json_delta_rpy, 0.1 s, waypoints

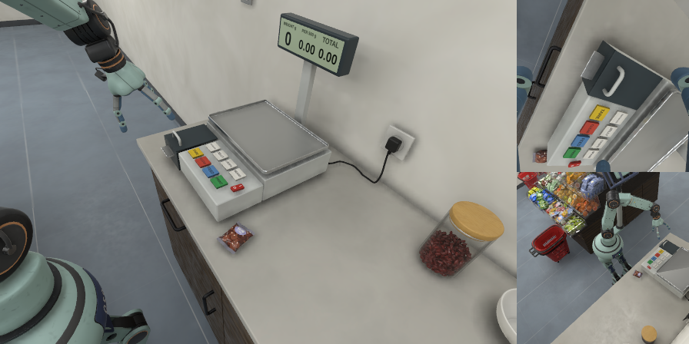R 340 307 212, 35 0 -94, 94 1 35, 142, tips 0 -82 147, 69 41 147, -69 40 147. Camera 185 -424 619, 46 59 -66, 82 -56 6

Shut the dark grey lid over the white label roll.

{"arm": {"position": {"x": -0.8, "y": -1.3, "z": 8.7}, "rotation": {"roll": -0.2, "pitch": 0.1, "yaw": -0.1}, "thumb": {"thumb_x": 0.0, "thumb_y": -0.9, "thumb_z": 0.1}, "index": {"index_x": 1.5, "index_y": 0.7, "index_z": -0.3}, "middle": {"middle_x": -1.4, "middle_y": 0.7, "middle_z": -0.3}}}
